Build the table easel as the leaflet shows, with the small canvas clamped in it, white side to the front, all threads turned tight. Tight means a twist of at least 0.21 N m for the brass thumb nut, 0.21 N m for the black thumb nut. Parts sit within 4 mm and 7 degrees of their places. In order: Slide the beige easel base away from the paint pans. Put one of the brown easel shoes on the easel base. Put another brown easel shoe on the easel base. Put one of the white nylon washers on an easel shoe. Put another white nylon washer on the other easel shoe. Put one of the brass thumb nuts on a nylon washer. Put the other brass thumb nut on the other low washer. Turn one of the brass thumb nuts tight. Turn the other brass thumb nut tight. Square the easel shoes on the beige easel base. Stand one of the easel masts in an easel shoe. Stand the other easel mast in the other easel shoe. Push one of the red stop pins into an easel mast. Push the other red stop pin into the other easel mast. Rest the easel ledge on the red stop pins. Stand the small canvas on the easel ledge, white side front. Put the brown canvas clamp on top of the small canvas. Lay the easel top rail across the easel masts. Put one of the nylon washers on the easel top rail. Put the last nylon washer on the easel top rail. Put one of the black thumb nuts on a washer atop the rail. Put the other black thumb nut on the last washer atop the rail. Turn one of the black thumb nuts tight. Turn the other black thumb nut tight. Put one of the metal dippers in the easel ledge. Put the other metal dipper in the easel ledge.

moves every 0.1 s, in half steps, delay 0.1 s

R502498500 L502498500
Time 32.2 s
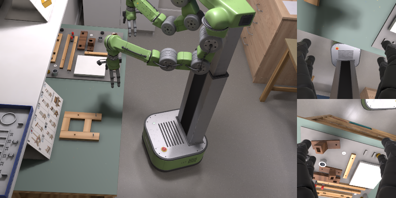C549 R499845700500600500530500405126t518426647i518574647m482574647r482426647e564810668 L479845583500600500470500595126t518574647i518426647m482426647r482574647e554797575

B504499494
B515496479
B528492461
L494504499 B535489452
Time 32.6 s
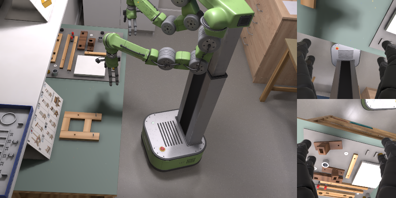C549 R500844703500600500527500404126t518426647i518574647m482574647r482426647e562810669 L475844587499600500474500596126t518574647i518426647m482426647r482574647e550797576

B534490453
R492504501 B524493466
B511497485
hold
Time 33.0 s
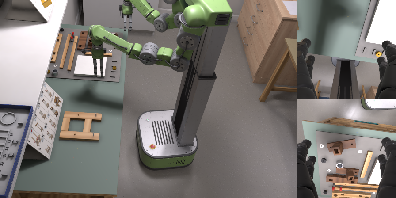C549 R493846716501600500515499401126t518426647i518574647m482574647r482426647e554810674 L455846604501600500485501599126t518574647i518426647m482426647r482574647e531797583

hold
hold
L496502499
hold
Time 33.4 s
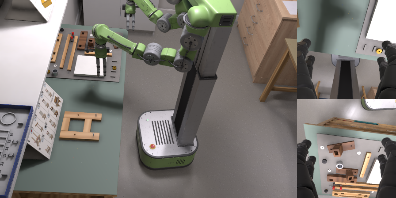C549 R498844715499600500515500401126t518426647i518574647m482574647r482426647e555809673 L460844602499600500485500599126t518574647i518426647m482426647r482574647e532797583

hold
hold
hold
hold
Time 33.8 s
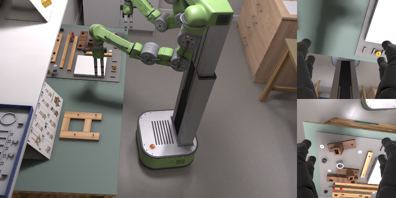C549 R495845716501600500515500401126t518426647i518574647m482574647r482426647e554809674 L457845603501600500485500599126t518574647i518426647m482426647r482574647e531797583

R508496497 L508496497
R502504498 L502504498
R498518498e496516503 L498518498e496516501
R498526500e498526500 L498528500e498528500
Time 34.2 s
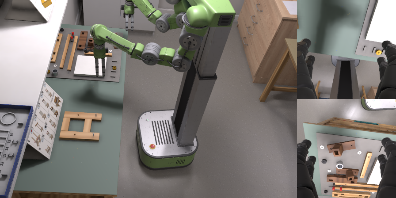C549 R496845715500600500515500401126t518426647i518574647m482574647r482426647e555810674 L458845603500600500485500599126t518574647i518426647m482426647r482574647e531797583

R500526500e498526500 L500526500e498528500
Re498516500 L504510499
R506500497
hold
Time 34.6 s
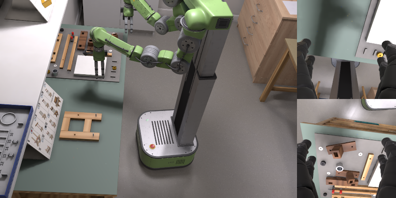C549 R495850715500600500515500401126t518426647i518574647m482574647r482426647e554815674 L457850603500600500485500599126t518574647i518426647m482426647r482574647e531802583

hold
hold
L497486482500488500500t500498500i500502500m500502500r500498500
L496472460500474500500t500492500i500508500m500508500r500492500
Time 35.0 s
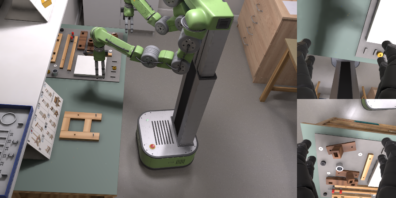C549 R496850715500600500515500401126t518426647i518574647m482574647r482426647e554815674 L458849603500600500484500599126t518574647i518426647m482426647r482574647e531802583

L492478426500456500500t500488500i500512500m500512500r500488500
L490496396500444500500t500489500i500511500m500511500r500489500
L490514382500440500500t500491500i500511500m500511500r500489500
L487524379500442500500t500494500i500511500m500511500r500489500
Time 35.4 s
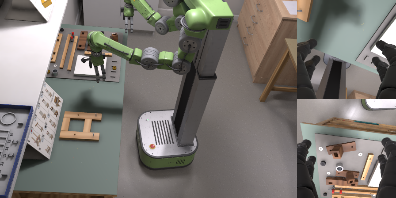C549 R496850715500600500515500401126t518426647i518574647m482574647r482426647e554815674 L455846586500600500452500588107t518562647i518438647m482438647r482562647e530801578

L486532383500446500500t500495500i500511500m500511500r500489500
L486538385498446500500t500495500i500511500m500511500r500489500
L488542384498446500500t500494500i500511500m500511500r500489500
L488544386498448502500t500493500i500511500m500511500r500489500
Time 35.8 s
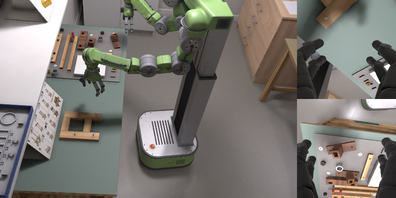C549 R496850715500600500515500401126t518426647i518574647m482574647r482426647e554815674 L452854561501600500421500562087t518555647i518451647m482451647r482549647e528805568

L489550388498448502500t500492500i500512500m500512500r500488500
L489556392498448500500t500491500i500511500m500511500r500489500
L488562399498446500500t500491500i500505500m500505500r500495500
L489566407498448502500t500491500i500504500m500504500r500496500
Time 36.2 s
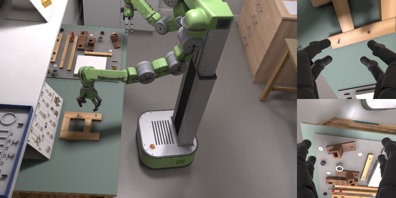C549 R496849715500600500515500401126t518426647i518574647m482574647r482426647e554815674 L449865538501600501404501527065t518545647i518464647m482464647r482536647e524809559

L493564430498460502500t500490500
L495554458498472502500t500495499i500511498m500511498r500489498
L499532484498486502500t500499500i500501500m500501500r500499500
R502500502 Lt500497499i500504499m500504499r500496499
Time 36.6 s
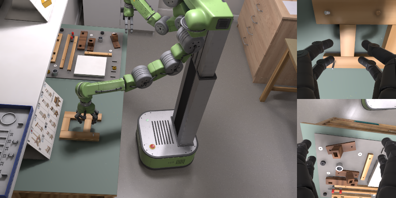C549 R496849715500600500515500401126t518426647i518574647m482574647r482426647e554815674 L448878525501600501400501501049t518535647i518470646m482470646r482530646e520810551

Lt500498501i500496501m500496501r500504501
Lt500497500
hold
hold
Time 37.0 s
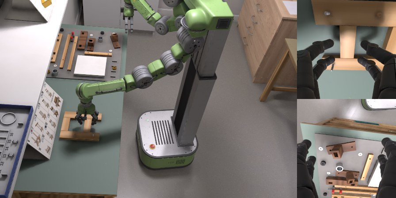C549 R496850715500600500515500401126t518426647i518574647m482574647r482426647e554815674 L448878525500600500400500500049t518533647i518468647m482468647r482532647e520810551

hold
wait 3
L500516502
L500534500500498500500
L500546500
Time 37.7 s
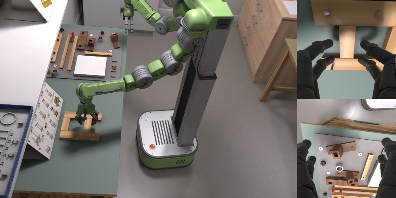C549 R496850715500600500515500401126t518426647i518574647m482574647r482426647e554815674 L448880525500600500400500500049t518533647i518467647m482467647r482533647e520810551

L502548500
L502544500
L502532500
L502516502
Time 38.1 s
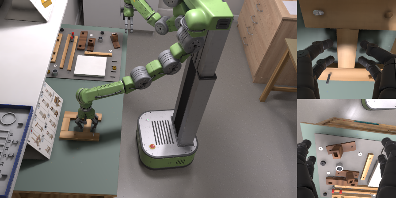C549 R495850715500600500515500401126t518426647i518574647m482574647r482426647e554815674 L447890525501600500400501500049t518533647i518467647m482467647r482533647e518811551

L504504501
hold
hold
hold
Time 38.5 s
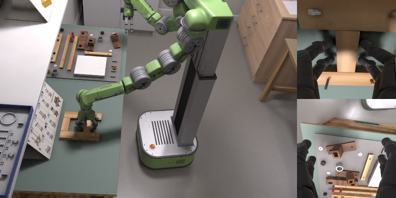C549 R496850715500600500515500401126t518426647i518574647m482574647r482426647e554815674 L447892525500600500400500500049t518533647i518467647m482467647r482533647e518811551

Lt500495500i500506500m500506500r500495500
hold
Lt500495500r500494500
Lt500495500i500506500m500506500r500494500
Lt500495500i500506500m500506500r500494500
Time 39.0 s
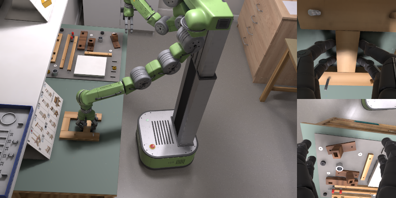C549 R496850715500600500515500401126t518426647i518574647m482574647r482426647e554815674 L447892525500600500400500500040t518528647i518472647m482472647r482528647e518811551

Lt500500499i500506500m500502500r500499500
L502500500t500492497i500512496m500513496r500487496
Lt500483494i500524490m500525490r500475490
Lt500475491i500533485m500534485r500465485
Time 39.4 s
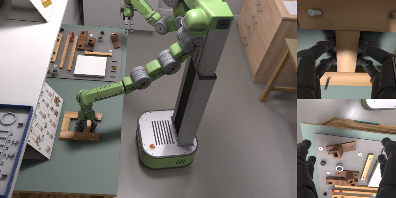C549 R496850715500600500515500401126t518426647i518574647m482574647r482426647e554815674 L447892525500600500400500500035t518527646i518475647m482475647r482527647e518811551

hold
Lm500532486r500467486
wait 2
L513496516
L523496533
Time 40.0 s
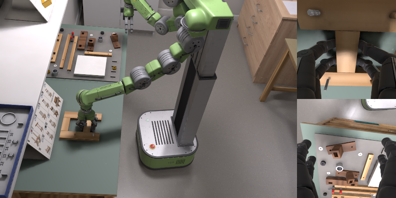C549 R496850715500600500515500401126t518426647i518574647m482574647r482426647e554815674 L447892525500600500400500500033t518525646i518476646m482476646r482525646e518811551

L529498542
L529498542
L529498542
L529498542
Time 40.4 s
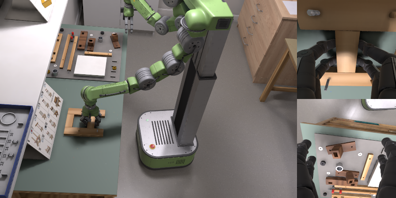C549 R496850715500600500515500401126t518426647i518574647m482574647r482426647e554815674 L453892534500600500400500499033t519525646i518476646m482476646r482525646e525817555

L527498540
L527498540
L527498540
L529498540
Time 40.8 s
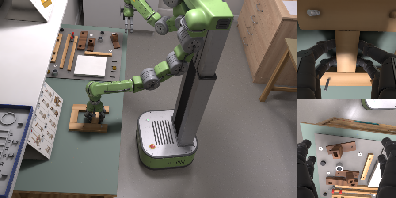C549 R495850715500600500515500401126t518426647i518574647m482574647r482426647e554815674 L458892542500600500400500499033t519525646i518476646m482476646r482525646e532822560

L529498540
L529498542
L527498540
L527498540
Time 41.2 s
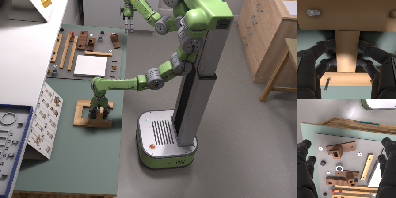C549 R496850715500600500515500401126t518426647i518574647m482574647r482426647e554815674 L464892550500600500400500499033t519525646i518476646m482476646r482525646e539825564

L527498540
L527498540
L528498538
L529498540
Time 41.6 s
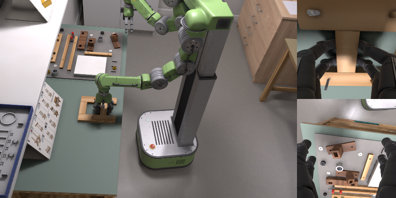C549 R496850715500600500515500401126t518426647i518574647m482574647r482426647e554815674 L469892559500600500400500499033t519525646i518476646m482476646r482525646e545827567

L527498540
L526498538
L518498524
hold
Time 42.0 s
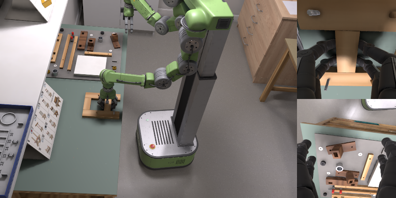C549 R496850715500600500515500401126t518426647i518574647m482574647r482426647e554815674 L474892567500600500400500499033t519525646i518476646m482476646r482525646e551829570

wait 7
Lt500488497i500517495m500517495r500482495
Lt500499500i500501500m500501500r500499500
Lt500501500i500499500m500499500r500501500
L502498498t500501500i500499500m500499500r500501500
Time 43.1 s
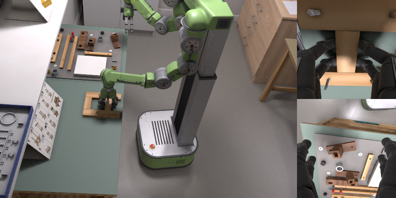C549 R496850715500600500515500401126t518426647i518574647m482574647r482426647e554815674 L474892567500600500400500500036t518527646i518474647m482474647r482526647e551829570

Lt500502500i500499500m500499500r500502500
Lt500502500i500498500m500498500r500502500
Lt500506500i500493500m500493500r500506500
Lt500505500r500505500
Lt500503500m500495500
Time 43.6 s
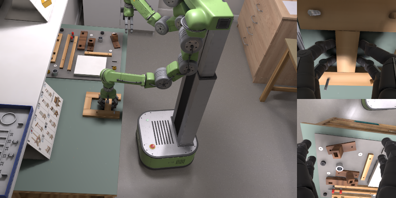C549 R496850715500600500515500401126t518426647i518574647m482574647r482426647e554815674 L474892567500600500400500500042t518530646i518472647m482471647r482530647e551829570

Li500498500
L502484500
L502460500
L502440500
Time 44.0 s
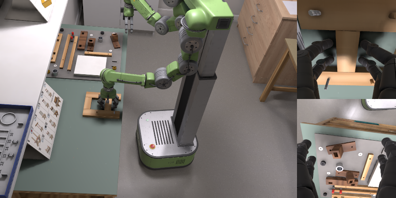C549 R496850715500600500515500401126t518426647i518574647m482574647r482426647e554815674 L474891567500600500400500500050t518533646i518467647m482467647r482533647e551829570

L502434500
L502448500
L502474500
L502494500
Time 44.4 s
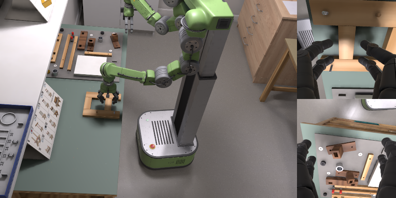C549 R496850715500600500515500401126t518426647i518574647m482574647r482426647e554815674 L474879567499600500400499500050t518533646i518467647m482467647r482533647e551826570

hold
hold
hold
hold
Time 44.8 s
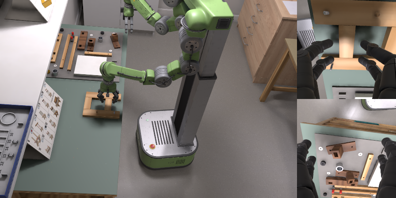C549 R496850715500600500515500401126t518426647i518574647m482574647r482426647e554815674 L474878567500600500400500500050t518533646i518467647m482467647r482533647e550826570

L504500499
hold
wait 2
L504482489500488500500
L508466476500472500500
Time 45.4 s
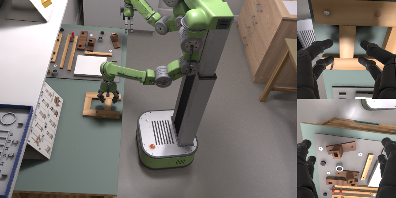C549 R496850715500600500515500401126t518426647i518574647m482574647r482426647e554815674 L474878567500600500400500500050t518533646i518467647m482467647r482533647e551826570

L515458453500454500500
L522456434500438500500
L530460420500432500500
L535464414500430500500
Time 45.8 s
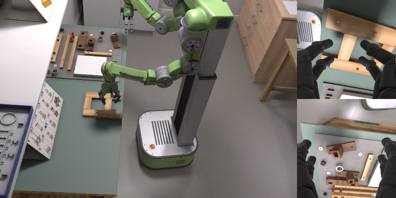C549 R496850715500600500515500401126t518426647i518574647m482574647r482426647e554815674 L477870558500600500405500469050t518533646i518467647m482467647r482533647e552824568

L541470411500430498500
L543470410500430498500
L549474411500428498500
L555476414498428500500
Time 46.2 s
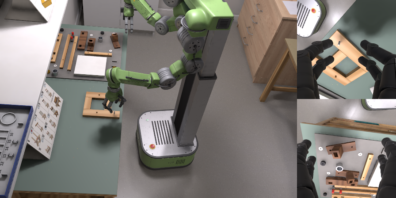C549 R496850715500600500515500401126t518426647i518574647m482574647r482426647e554815674 L485864540500600500432500426050t518533646i518467647m482467647r482533647e555823564

L562480417498430498500
L566480419500430498500
L573482422500430498500
L578484427500430498500
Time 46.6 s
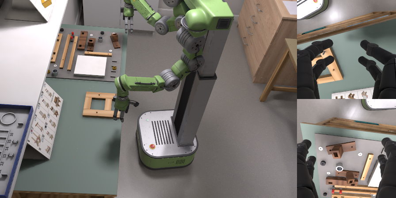C549 R496850715500600500515500401126t518426647i518574647m482574647r482426647e554815674 L497859522500600500478500402050t518533646i518467647m482467647r482533647e559822560

L584488432500430498500
L589490435498430498500
L592492439498430498500
L594494443500430498500
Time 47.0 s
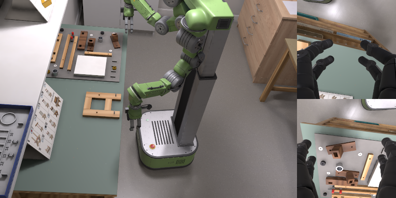C549 R496850715500600500515500401126t518426647i518574647m482574647r482426647e554815674 L514856507500600500529500404050t518533646i518467647m482467647r482533647e564821559

L597500448500430498500
L596504453500432498500
L592510457500432498500
L583516463498434498500
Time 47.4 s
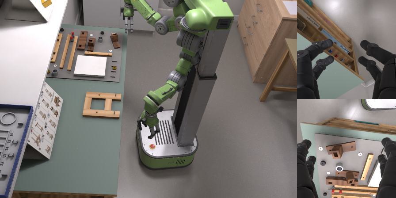C549 R496850715500600500515500401126t518426647i518574647m482574647r482426647e554815674 L534856496500600501572501431050t518533646i518467647m482467647r482533647e569821558

L563522474498446498500
L538526484500462498500
L519518493500480498500
hold
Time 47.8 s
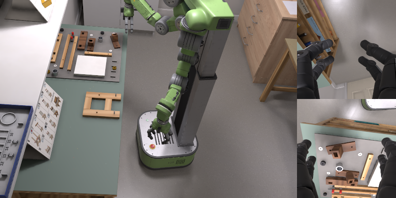C549 R496849715500600500515500401126t518426647i518574647m482574647r482426647e554815674 L547860490500600500594500465050t518533646i518467647m482467647r482533647e571826558

hold
hold
hold
hold
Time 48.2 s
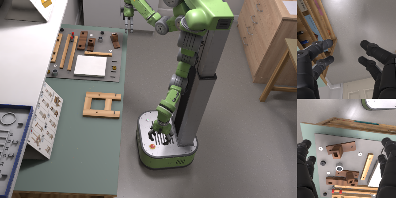C549 R496850715500600500515500401126t518426647i518574647m482574647r482426647e554815674 L548861490501600500594499467050t518533646i518467647m482467647r482533647e571826558

L500500500
Le506462515
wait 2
R496496503500512500500t500505500i500495500m500495500r500505500
R490492504500528500500t500511500i500489500m500489500r500511500
R481496505500544500500t500512500i500489500m500489500r500511500
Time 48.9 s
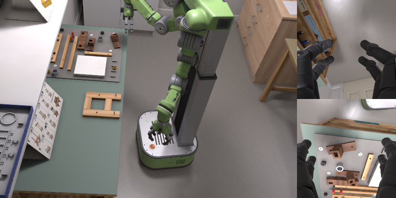C549 R495849715500600500512500401126t518427647i518573647m482573647r482427647e554815674 L548861490501600500594499467050t518533646i518467647m482467647r482533647e571826558

R473506506500556500500t500510499i500489499m500489499r500511499
R467516507500564500500t500507500i500489500m500489500r500511500e476506514
R463522510500566502500t500505500i500489500m500489500r500511500e476504514
R463526510500566502500t500505500i500488500m500488500r500512500e476506514
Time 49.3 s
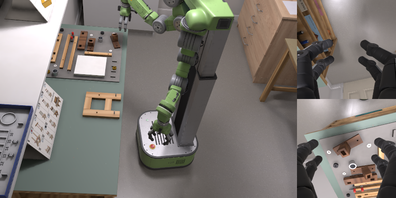C549 R490850716501600500474500403101t518441646i518558647m482558647r482442647e549815677 L548861490501600500594499467050t518533646i518467647m482467647r482533647e571826558

R463532508500566502500t500506500i500489500m500489500r500511500e476510514
R463536508500568502500t500507500i500489500m500489500r500511500e476514512 Le500498500
R463542508500568502500t500508500i500488500m500488500r500512500
R467550509500566502500t500509500i500490500m500490500r500510500
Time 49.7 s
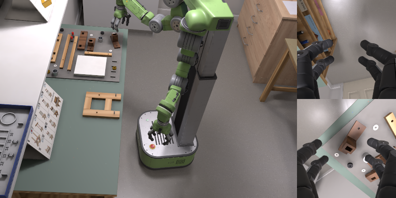C549 R481857718500600500432500427081t518448647i518545647m482545647r482455647e544816680 L548861490501600500594499467050t518533646i518467647m482467647r482533647e571826558

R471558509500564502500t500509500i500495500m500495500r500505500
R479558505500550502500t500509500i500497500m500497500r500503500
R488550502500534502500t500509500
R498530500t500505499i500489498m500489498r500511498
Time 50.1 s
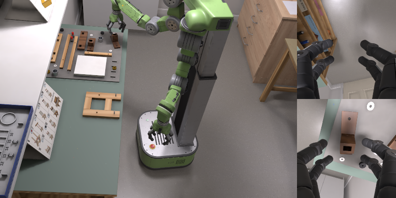C549 R475869719500600500407500462062t518459647i518537647m482537647r482463647e539824682 L548861490501600500594499467050t518533646i518467647m482467647r482533647e571826558

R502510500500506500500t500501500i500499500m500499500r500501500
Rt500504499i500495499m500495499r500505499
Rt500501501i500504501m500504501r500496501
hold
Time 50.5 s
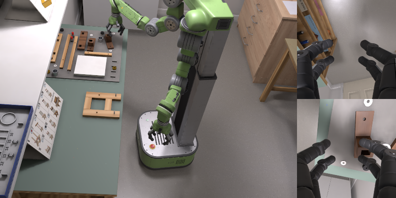C549 R474873719500600500405500470052t518464646i518532646m482532646r482468646e539826682 L548861490501600500594499467050t518533646i518467647m482467647r482533647e571826558

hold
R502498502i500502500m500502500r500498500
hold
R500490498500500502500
